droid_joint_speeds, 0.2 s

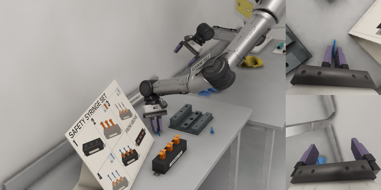R joints -28 17 -9 140 -3 -68 148, 314 -238 151, 67 0 -74, 58 -62 52, 94. L joints 46 23 -74 66 -143 94 145, 524 246 20, -7 47 -88, 99 16 0, 13. Torso joints 561. Base. Camera 682 1614 837, -7 -90 -43, -99 10 -5

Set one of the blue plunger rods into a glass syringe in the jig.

[0.00, -0.01, -0.01, 0.00, -0.01, 0.00, 0.00, 0.00, 0.01, 0.31, 0.18, 0.42, 0.17, 0.10, 0.05, 0.90, 0.000, 0.000, 0.000, 0.00]
